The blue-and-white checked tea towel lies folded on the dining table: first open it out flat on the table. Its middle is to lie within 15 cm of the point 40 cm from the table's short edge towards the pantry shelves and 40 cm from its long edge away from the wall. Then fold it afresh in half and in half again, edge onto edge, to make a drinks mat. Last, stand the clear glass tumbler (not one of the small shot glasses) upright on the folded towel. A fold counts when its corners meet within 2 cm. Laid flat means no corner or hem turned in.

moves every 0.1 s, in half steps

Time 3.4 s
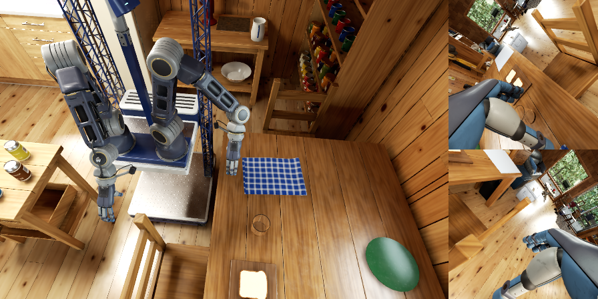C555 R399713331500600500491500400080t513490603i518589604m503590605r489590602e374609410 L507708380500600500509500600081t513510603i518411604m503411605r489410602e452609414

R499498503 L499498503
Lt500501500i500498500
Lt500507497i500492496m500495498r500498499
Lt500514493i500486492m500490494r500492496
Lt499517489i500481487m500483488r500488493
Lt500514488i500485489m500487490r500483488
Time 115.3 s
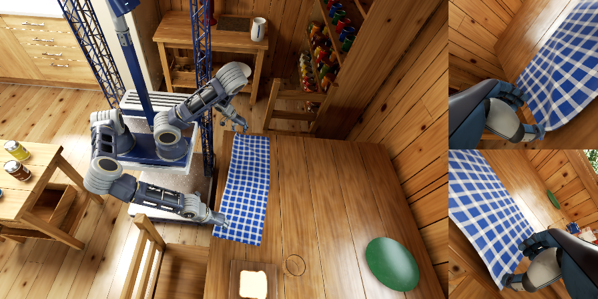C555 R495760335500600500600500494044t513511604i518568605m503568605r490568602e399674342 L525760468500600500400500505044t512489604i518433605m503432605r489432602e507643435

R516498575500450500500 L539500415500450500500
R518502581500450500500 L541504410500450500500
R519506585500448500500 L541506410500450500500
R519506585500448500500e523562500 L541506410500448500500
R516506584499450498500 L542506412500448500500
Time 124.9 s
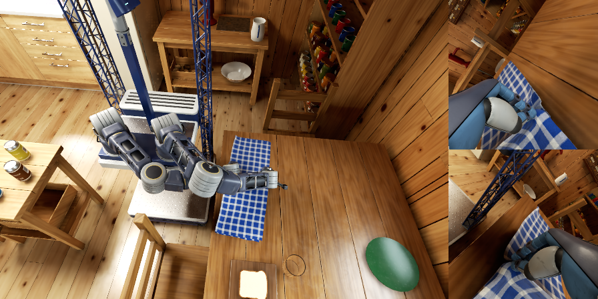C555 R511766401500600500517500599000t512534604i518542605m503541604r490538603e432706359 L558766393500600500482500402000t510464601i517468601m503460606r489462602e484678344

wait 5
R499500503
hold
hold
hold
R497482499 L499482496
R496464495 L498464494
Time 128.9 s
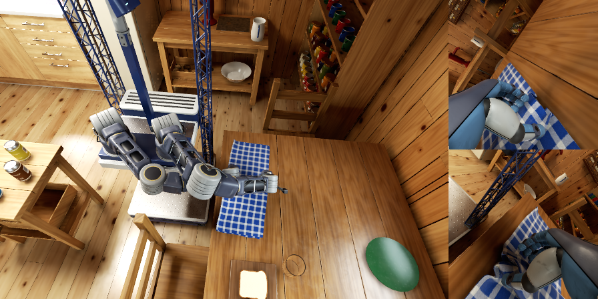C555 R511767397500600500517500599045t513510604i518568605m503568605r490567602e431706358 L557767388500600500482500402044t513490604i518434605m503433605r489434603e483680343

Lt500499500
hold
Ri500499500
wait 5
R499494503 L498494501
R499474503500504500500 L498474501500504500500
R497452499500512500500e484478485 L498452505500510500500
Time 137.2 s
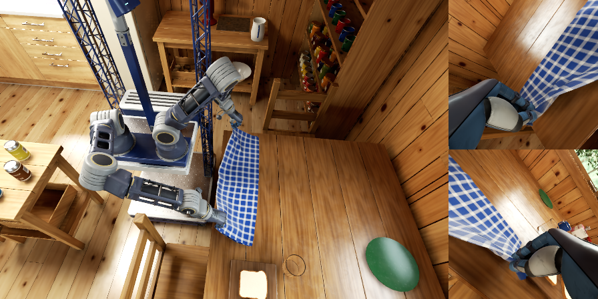C555 R496746331500600500599500486000t513533605i518543606m504543606r490538602e396667343 L515746467486599502402486515000t513468604i518458606m504461604r489462602e497631426

R472428489500496511500 L464428522502496523500
R469430492502498510500 L456430521502496523500
R468432495502498510500e471476502 L453432518502496523500
R466432494500498511500 L453434516502496523500
R466432494502498510500 L454434515502496523500
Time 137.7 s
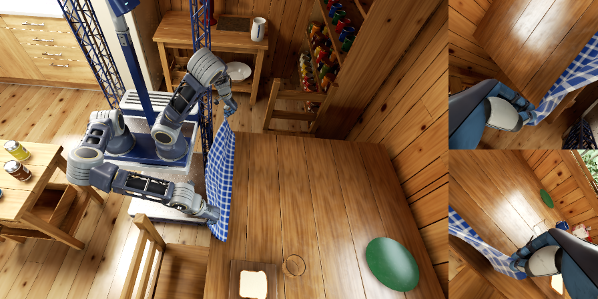C555 R487728328490600501599510489000t513533605i518543606m504543606r490538602e389660345 L504728472466594504407466511000t513468604i518458606m504461604r489462602e482620419

R466432494501496508500 L453436518502496523500
R468436495501496508500 L454438515501496521500m501511493
R475448497501498508500 L464450513502498516500
R482464498500498506500 L476466509500498513500
R491480499 L487482505
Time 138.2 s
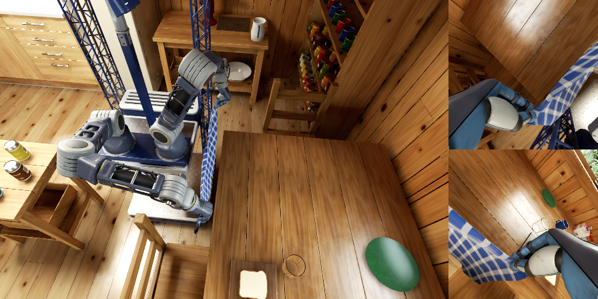C555 R480713327483599502598517492000t513533605i518543606m504543606r490538602e384653347 L493713475451587504413451507000t513467604i518458606m503461604r489462602e477617412

hold
R499498503
hold
hold
hold
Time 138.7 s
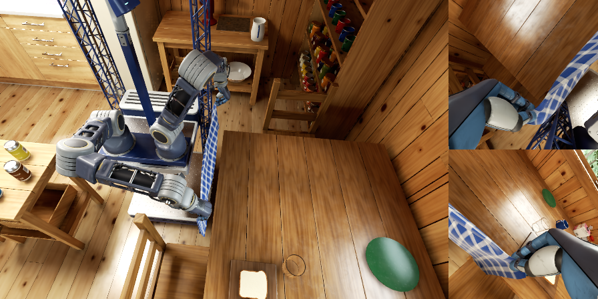C555 R480712326483599502598517492000t513533605i518543606m504543606r490538602e384653347 L493712475450587504414450507000t513467604i518458606m503461604r489462602e477618412

L501500504
L501502504
hold
hold
hold
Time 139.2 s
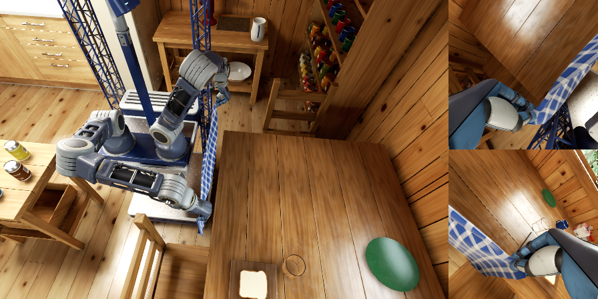C555 R480712326483599502598517492000t513533605i518543606m504543606r490538602e384653347 L493713475450587504414450507000t513467604i518458606m503461604r489462602e477618412

hold
hold
hold
hold
hold
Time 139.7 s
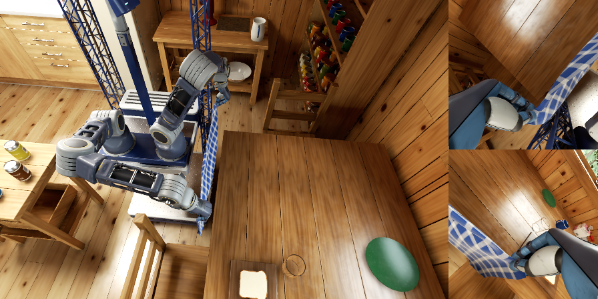C555 R480712326483599502598517492000t513533605i518543606m504543606r490538602e384653347 L493713475450587504414450507000t513467604i518458606m503461604r489462602e477618412

hold
hold
hold
hold
hold
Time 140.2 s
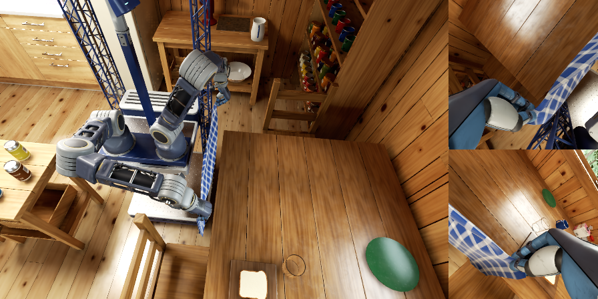C555 R480712326483599502598517492000t513533605i518543606m504543606r490538602e384653347 L493713475450587504414450507000t513467604i518458606m503461604r489462602e477618412

hold
hold
hold
hold
hold
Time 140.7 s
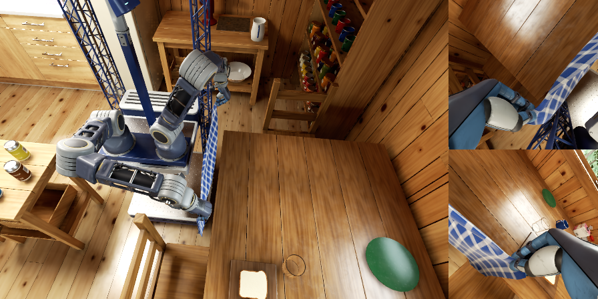C555 R480712326483599502598517492000t513533605i518543606m504543606r490538602e384653347 L493713475450587504414450507000t513467604i518458606m503461604r489462602e477618412

hold
R501522502 L501522502
R503546501e505522490 L501546504
R505562502e508530486 L503562503
R509566501e512532487 L509568501
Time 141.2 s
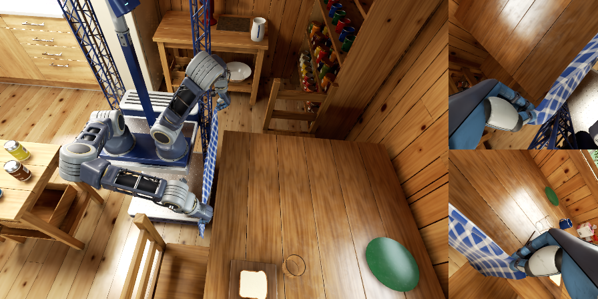C555 R481723326483599502598517492000t513533605i518543606m504543606r490538602e385657345 L494723475450587504414450507000t513467604i518458606m503461604r489462602e482621415

R517568500e521534488 L517570500
R529564502e531538491 L528566500500500496500
R539560500499502498500e540540493 L538560499
R544554498 L544554498500500494500
R551550498499500498500 L549552499500500494500
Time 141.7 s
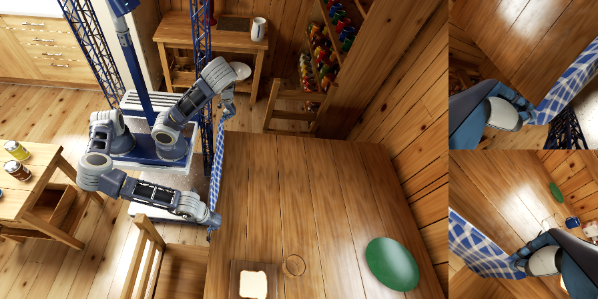C555 R490740325484599502598516491000t513533605i518543606m504543606r490538602e394667343 L503740475453588504412453507000t513467604i518458606m503461604r489462602e494629421

R551550498499500496500 L551550498499500492500
R552548497499504496500 L552550497498500490500
R552548497499508496500 L551548498500500487500
R552548497498510494500 L551548498499502485500
R551548498498510494500 L551548498499500485500
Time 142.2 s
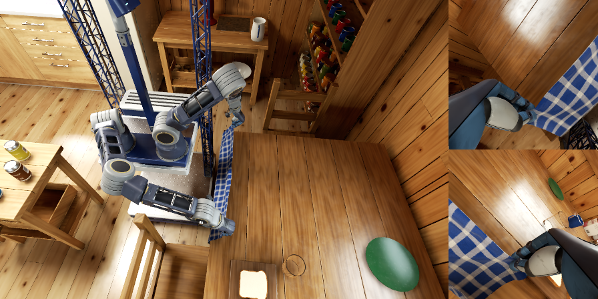C555 R505754324487599502598513486000t513533605i518543606m504543606r490538602e409679345 L518754473462592503408462508000t513467604i518458606m503461604r489462602e503638426

R552544497498508494500 L553546499499500485500
R557542498497508493500 L555544499499500485500
R557540498496506491500 L557542498499500485500
R559538497495504487500 L559538497500500487500
R559536497494502483500 L561536496500500489500
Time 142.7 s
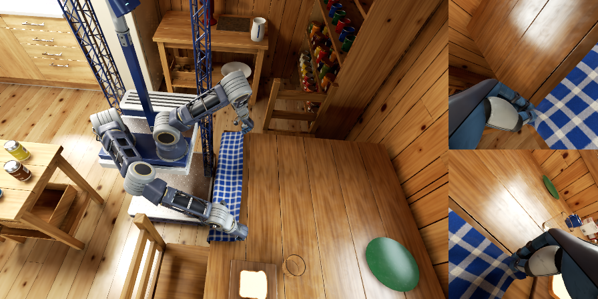C555 R521766323496600500598504480000t513533605i518543606m504543606r490538602e422693351 L534766472473596502404473508000t513467604i518458606m503461604r489462602e511648429

R559532499494502483500 L561534496500500489500
R552526497495502487500 L551528498498500490500
R540520498496502489500 L540520498499500492500
R522512500 L522510500
R506502500
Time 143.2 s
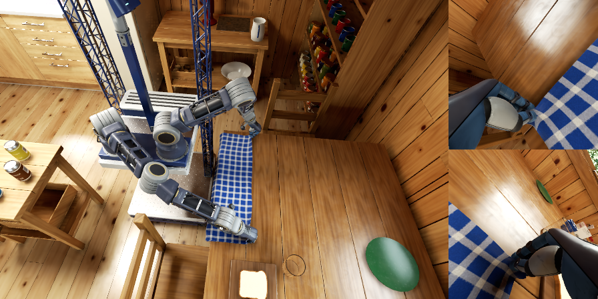C555 R532772322505600496598494479000t513533605i518543606m504543606r490538602e432705359 L545772471479598502403479508000t513467604i518458606m503461604r489462602e515656430

L498500501
hold
hold
hold
hold
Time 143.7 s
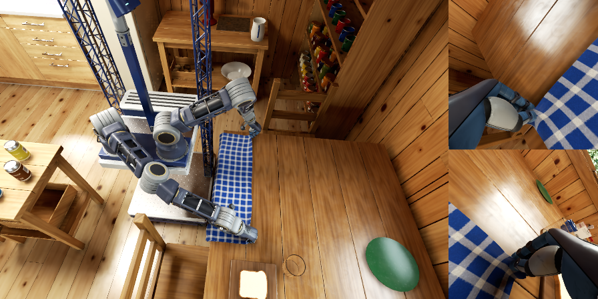C555 R532772322505600496598494479000t513533605i518543606m504543606r490538602e432705359 L545772471479598502403479508000t513467604i518458606m503461604r489462602e516656430

R498496501 L496496501
hold
hold
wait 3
R509500501496502495500 L511500500499500496500
R520502501492504490500 L522502500499500492500
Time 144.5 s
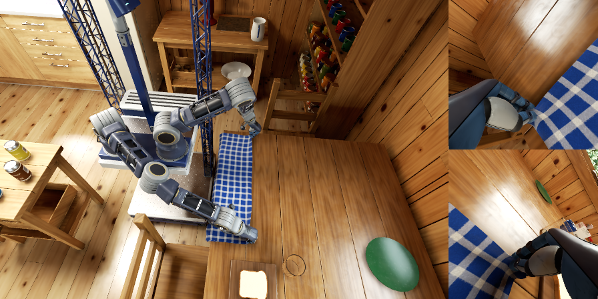C555 R532772322506600495597493478000t513533605i518543606m504543606r490538602e432705359 L545772471480598502402480508000t513467604i518458606m503461604r489462602e515656430

R524502502489504489500 L523504500498500490500
R523500500491504488500 L522502500498500490500
R513500501 L513500501
hold
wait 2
Rt505539475i496476486m500490493r499502501 Lt505466478i497523487m501508495r500498501
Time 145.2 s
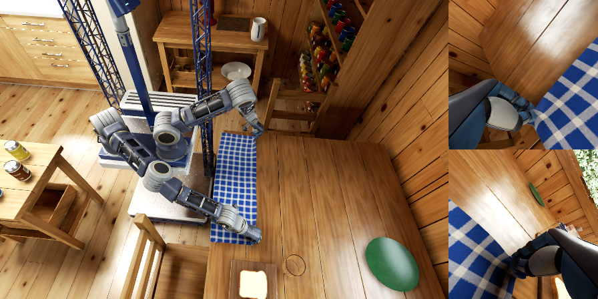C555 R537773321513599489596485477000t513533605i518543606m504543606r490538602e434707361 L550773470486599501401486509000t513467604i518458606m503461604r489462602e516657431

Rt502519490i499492496m499501498r499511502 Lt502485493i499505497m500494500r499491501
Rt500492499i499512500m499515500r499519501 Lt500512501i500483501m500479502r498479501
Rt499482499i499515499m500518500r500523501 Lt500522501i500478501m500475502r499471501
Rt500480500i499521499m500518500r501515499 Lt500527501i500478499m500480501r500480499
Rt500486500i499513500m500509500 Lt500516500m500488499r502489499
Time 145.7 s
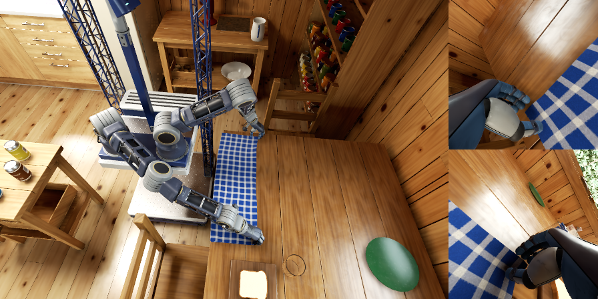C555 R537773321513599489596485477031t513517604i518560605m503562605r489562603e434707361 L550773470486599501401486509039t513487604i518436606m503436606r488434603e516657431

Rt500496500i500506500m500503500 Lt500505500
Li500498500m500498500r501499500
Rm500499500
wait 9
R501492502 L499494503
R501482502e498490501 L499482503e501486497
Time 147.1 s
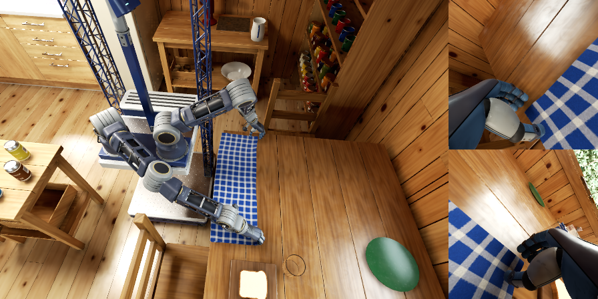C555 R537772321513599489596485477034t513516604i518563605m503563605r490563602e434707362 L550773470486599501401486509045t513489605i518432605m503433605r490432602e516657431

R499466503e497474499 L498468501e501470497
R496452501e497458497 L500454500e499456498
R498448501e497450497 L499448503e497450499
R498450501e499452498 L499450503e497454499
R499456503e500458500 L498458501e500460500
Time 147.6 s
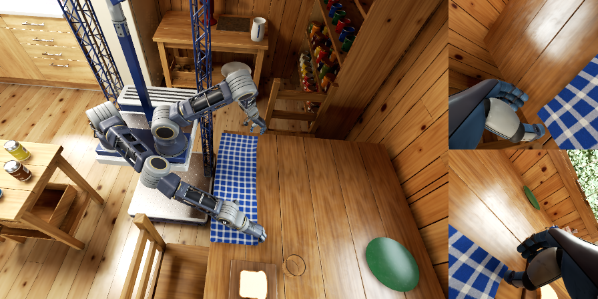C555 R537761321513599489596485477034t513516604i518563605m503563605r490563602e434696361 L550761470486599501401486509045t513489605i518432605m503433605r490432602e516646430

R499458503e500462500 L498460501e502462499
R498456501e500460500 L499458503e500460500
R498458501e500460500 L499460503e500462500
R499466503e501468502 L499468503e503468501
R499482503e501482504 L498482501e507480502
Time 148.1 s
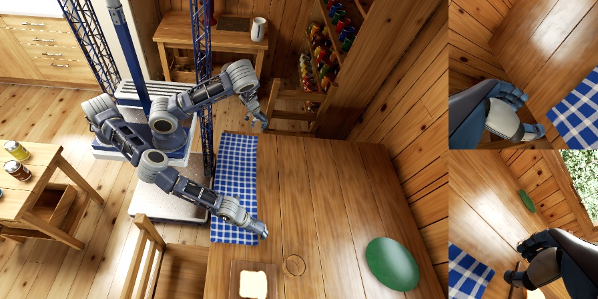C555 R537750321513599489596485477034t513516604i518563605m503563605r490563602e434686361 L550751470486599501401486509045t513489605i518432605m503433605r490432602e516636430

hold
hold
hold
hold
R497494514499494496500t500497500i500503500m500503500r500503500 L496500484499512498500
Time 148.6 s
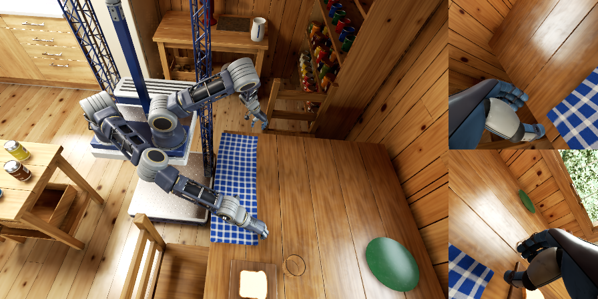C555 R537750321513599489596485477034t513516604i518563605m503563605r490563602e434685361 L550750470486599501401486509045t513489605i518432605m503433605r490432602e517635430

R494492530499488492500t500487500i500513500m500513500r500513500 L494502462499524496500
R490494540502484489500r500513500 L493502436497538493500
R482496549504482488500 L493504419496548491500
R471502558504480488500 L492506411495552491500
R463504565506478487500 L492506411495552491500
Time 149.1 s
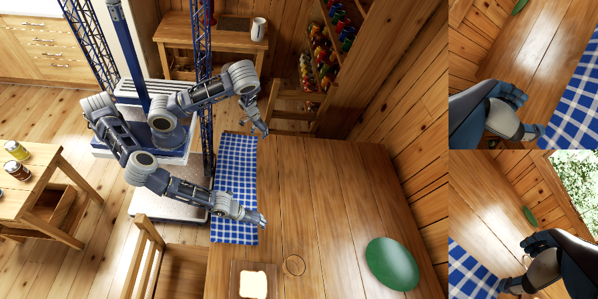C555 R534750333524597493596476491059t513504604i518576605m503575605r489576602e425678353 L549752453493600502410492543045t513489605i518432605m503433605r490432602e517635426

R452508571510480488500 L490506412495552491500
R445510576512480487500 L488508412495552491500
R440510578514482486500 L488512412495554493500
R436512580517484487500 L489516414497554497500
R432510579518486487500 L489518414497552499500
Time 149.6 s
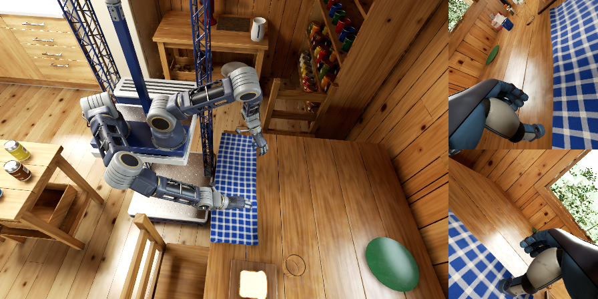C555 R520753353536593509593464504060t513503604i518576605m503575605r489576602e415670346 L546755428500600500442500581045t513489605i518432605m503433605r490432602e518637418

R427512579520488486500 L487522413500552500500
R427508579524488485500 L487524415500554500500
R425508579526490484500 L485526416500554500500
R425506579527494481500 L486524418500552500500
R424506578530496478500 L487524421500548500500
